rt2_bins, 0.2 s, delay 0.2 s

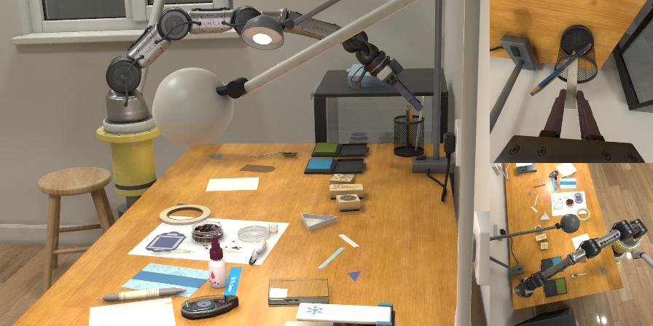R 741 197 886, 68 4 -74, -6 100 0, 21. Camera 727 -1833 1351, -21 93 -29, 98 21 -6

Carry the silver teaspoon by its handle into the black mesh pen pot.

0 127 128 129 128 128 128 133
